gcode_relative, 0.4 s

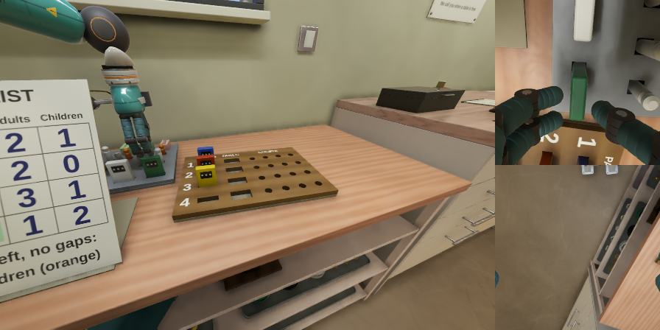R 318 -192 1294, 0 0 -100, 0 100 0, 126, tips 0 -75 146, 12 74 147, -12 74 147. L 255 526 882, 1 -1 -100, 43 90 0, 23, tips 0 20 145, 12 -20 146, -12 -19 147. Base. Head 46 30. Camera 171 65 1060, 60 62 -51, 72 -70 0

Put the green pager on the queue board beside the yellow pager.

T2 G91 G1 X1.5 Y0.0 Z-13.9 A0.0 B0.0 C-0.8 S22.2
